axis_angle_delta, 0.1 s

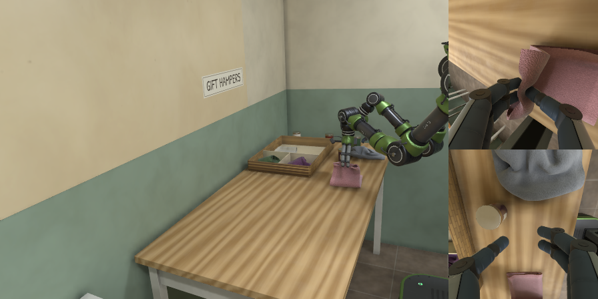R 504 -390 918, 5 1 -100, -100 -7 -5, 42, tips 0 -30 145, 12 29 147, -12 29 147. L 508 -64 885, -3 58 -81, 4 -81 -58, 3, tips 0 11 144, 12 -10 147, -12 -10 148. Base. Camera 215 1605 1500, 47 -83 -29, -88 -47 -8

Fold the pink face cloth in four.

right position: 0.0 0.0 0.0; gripper: 4.2; thumb: 0.0 0.0 0.0; index: 0.0 -0.1 -0.1; middle: 0.0 0.0 0.0
left position: 0.1 -2.4 -1.1; rotation: 1.00 0.04 -0.01 5.1; gripper: 0.0; thumb: 0.0 -1.4 -0.6; index: 0.0 1.4 -0.6; middle: 0.0 1.5 -0.7
base: 0.0 0.0 0.0
